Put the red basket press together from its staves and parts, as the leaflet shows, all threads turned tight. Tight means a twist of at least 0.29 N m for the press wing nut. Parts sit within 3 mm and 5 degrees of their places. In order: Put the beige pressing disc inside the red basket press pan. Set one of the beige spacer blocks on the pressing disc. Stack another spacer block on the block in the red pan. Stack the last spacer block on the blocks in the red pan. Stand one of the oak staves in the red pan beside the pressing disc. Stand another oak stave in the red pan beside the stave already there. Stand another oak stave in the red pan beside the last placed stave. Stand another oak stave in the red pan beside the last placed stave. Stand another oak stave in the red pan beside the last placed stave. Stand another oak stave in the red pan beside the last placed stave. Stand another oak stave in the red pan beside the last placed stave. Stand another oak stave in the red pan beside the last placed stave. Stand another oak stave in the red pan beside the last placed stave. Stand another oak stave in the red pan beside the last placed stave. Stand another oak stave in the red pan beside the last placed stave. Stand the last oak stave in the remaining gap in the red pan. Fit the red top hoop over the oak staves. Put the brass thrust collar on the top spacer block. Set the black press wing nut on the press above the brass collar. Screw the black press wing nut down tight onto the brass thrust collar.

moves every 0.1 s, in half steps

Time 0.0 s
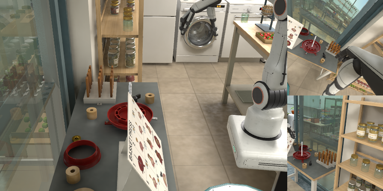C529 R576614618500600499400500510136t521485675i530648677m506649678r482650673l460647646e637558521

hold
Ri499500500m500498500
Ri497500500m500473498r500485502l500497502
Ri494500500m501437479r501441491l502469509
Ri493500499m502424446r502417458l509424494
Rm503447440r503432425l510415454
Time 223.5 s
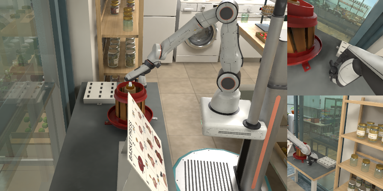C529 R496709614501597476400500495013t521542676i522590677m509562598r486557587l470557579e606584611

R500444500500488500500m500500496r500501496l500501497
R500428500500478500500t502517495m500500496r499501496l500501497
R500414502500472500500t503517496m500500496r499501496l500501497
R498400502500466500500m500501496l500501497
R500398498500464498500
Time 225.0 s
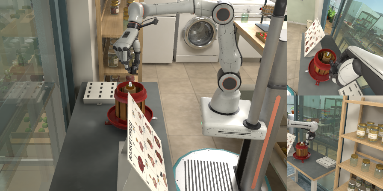C529 R493652587519597486440500420014t522542676i522590677m509564589r486560579l469560572e599586609

R492464404498464500500
R493468414498470500500
R495470424496474501500
R497482442496478501500
R498494458498484498500
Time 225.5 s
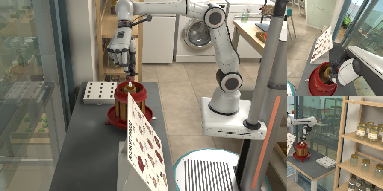C529 R492645565522597492465500406014t522542676i522590677m509564589r486560579l469560572e587589605

R499510478498492498500
R501518490498496500500
R502514498
hold
hold
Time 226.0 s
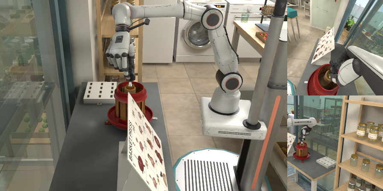C529 R491648562523597493470500405014t522542676i522590677m509564589r486560579l469560572e585591604

hold
hold
hold
R505498503
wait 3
R500506502
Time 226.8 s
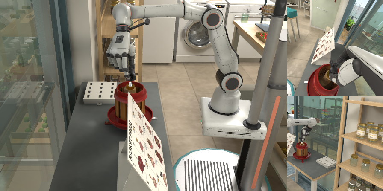C529 R491648562523597492469500405014t522542676i522590677m509564589r486560579l469560572e585590604

R500516500
R500518500
R500510500500502500500
R502504502500514500500
R505498505500528500500
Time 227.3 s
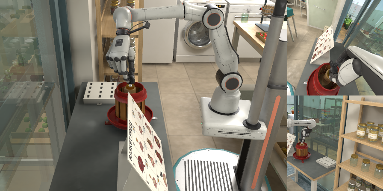C529 R491652562523597491463500407014t521542676i522591678m509564589r486560579l469560572e586590604

R503496506500534500500t501517495r499501500
R503498506500536502500
R503496506498536502500
R505496505498534502500
R503496506500534502500
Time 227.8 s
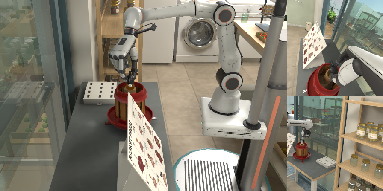C529 R491652562519597483435500424013t521543676i522591678m509564589r485561579l469560572e599586605

R503496506502534502500
R505496505500534502500
R505496505500534502500
R505496505500534502500
R505496503500534502500
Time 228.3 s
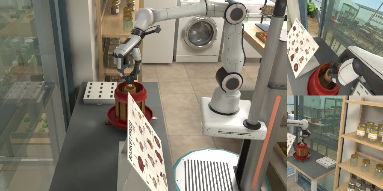C529 R491652562513597478414500449013t521543676i522591678m509564589r485561579l469560572e611584605

R505494503502534502500
R505490505502534502500
R505488505500534502500
R505486505500532502500
R503486504502520502500
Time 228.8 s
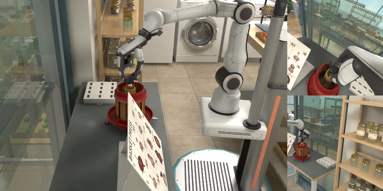C529 R492652562506597476403500478014t521543676i522591678m509564589r485561579l469560572e621583606

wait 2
R501488504500500500500
hold
Rt502513497i502487497
R503486504t501504499i501496499
R503484504t500499500i500501500
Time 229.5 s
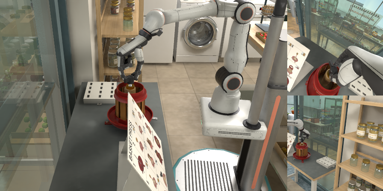C529 R492652562505597476402500479014t521542676i522591678m509564589r485561579l469560572e622583606

R502484502502500502500t500499500i500501500
Rt500499500i500501500
R502498500502502500500t500498500i500502500
Rt500494500i500505500m500499502r500499502l500499502
R502498502502502500500t501488500i500511500m500499508r501496505
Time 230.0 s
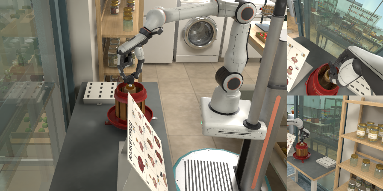C529 R492650562504597477402500480019t520539676i522595678m509564589r485560580l469560572e622583606

R503498506t501485500i500515500m500497511r500498508l501497507
R504498512502502502500t501483500i500517500m499498510r500499506l502496506
R507500517502504502500t500486500i499513500m499500507r500500504l501498507
R511498519502504500500m500501505r500500503l501499506
R513498520504504499500r500500503l500501504
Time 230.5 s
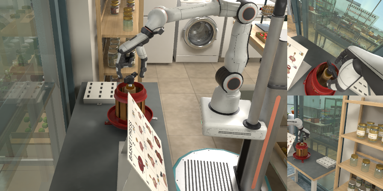C529 R493650565503598479401500483052t521516676i521617678m509562604r486557589l469555582e624583606

R516498524504504501500r500500503l501500502
R522498525504506501500r500500503
R534500527506506499500
R548498523506504499500r500500502
R560498511504504501500
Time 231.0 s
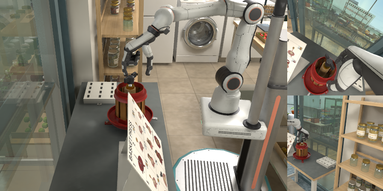C529 R500650572502599483401500488054t521514676i521618678m509562605r486557593l470555584e634584608

R568498494504506501500
R562498470506506499500
R545500451506506497500
R521500436506504497500
R498500432504504499500i501497499
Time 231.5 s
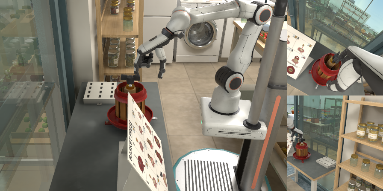C529 R513650565500599487400499494055t521514676i520620678m509562605r486557594l470555584e643586614

R473502439504506499500
R455502454504506499500i502499500
R442502478502506498500
R438500503502506500500i501503500
R448500528502506502500i500504500
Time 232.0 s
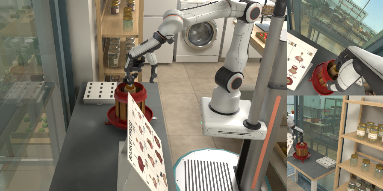C529 R501650554500600492400500500052t521514676i522615678m509562605r486557594l470555584e628583609

R460500546504508501500i500504500
R486500557504508501500i499504500
R509500559504508501500
R534498552504508501500
R552498535504510501500
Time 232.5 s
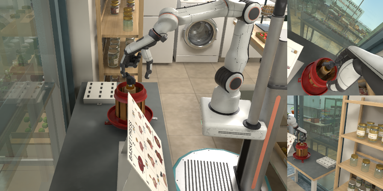C529 R498651566500600495400500507055t521514676i522621678m509562605r486557594l470555584e630584609

R562498511506510501500
R563500487506508499500i499497500
R551500460506508497500i499496501
R534500442506508497500i500495501
R510502434504508497500
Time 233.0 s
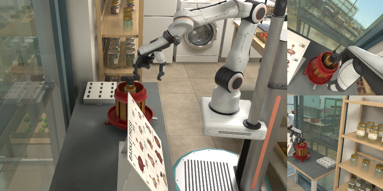C529 R513651562498600500401498516055t521514676i520620678m509562605r486557594l470555584e637585615

R488502435500508498500i501496500
R465502444499508496500
R448502461500506498500
R437502487498506498500
R437500513498508500500i501502500
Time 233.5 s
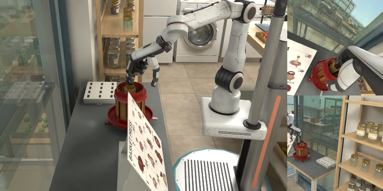C529 R505651550500600501403499523052t521514676i521615678m509562605r486557594l470555584e621583606

R451500538498508500500i501503500
R467500549500508502500i500504500
R485498535
R496498513i499504499
hold
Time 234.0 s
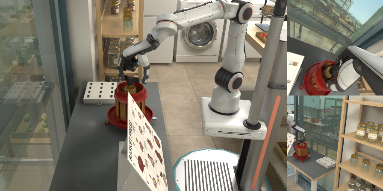C529 R495651557500600500404500529054t521515676i522618678m509562605r486557594l470555584e618583604

hold
R512500527500504500500
R523500549500508500500
R542498550498510500500
R555498530500510500500
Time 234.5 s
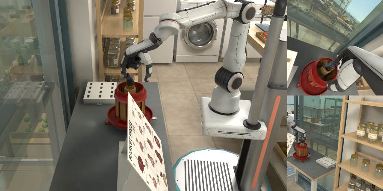C529 R500652565499600500406500533055t521515676i522620677m509562605r486557594l470555584e624583608

R561500503502508500500i499498501
R558500479502508500500
R546500457500508498500i499496501
R528502441500508498500i500495500
R500502435499508496500
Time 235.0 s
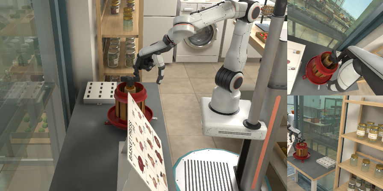C529 R512652560498600500408498540055t521514676i520620678m509562605r486557594l470555584e628584612

R478502436499508496500i501496500
R456502452500508498500
R441502470500506500500i501499500
R437500499500506500500i502500500
R443500523498506500500i501502500
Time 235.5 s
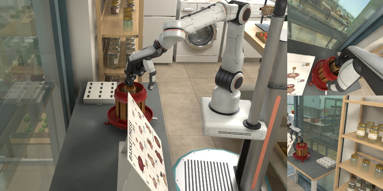C529 R501652547500600501412499548052t521514676i521614678m509562605r486557594l470555584e614584600

R456500545498506500500i501503500
R474500558498506502500i500504500
R501498561498506502500i500504500
R527498557500506502500i499504500
R547498542502506502500
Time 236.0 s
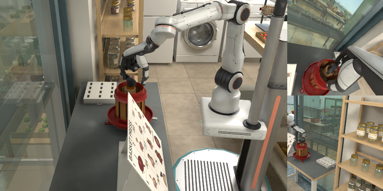C529 R497653561500600500415500553054t521515676i522618678m509562605r486557594l470555584e616583603

R558500522502506500500
R560500495500506500500
R557500473500506500500
R541500451502506498500i499497499
R519500439502506498500
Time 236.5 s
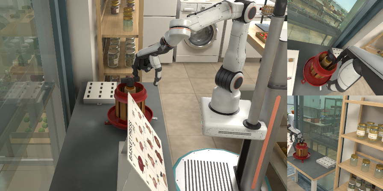C529 R511653558498600500418498557056t521515676i521621678m509562605r486557594l470555584e623583607

R493502436500504498500i500496500
R469502444500504498500
R450502461i501497500
R439500481498502498500i502498500
R439500509
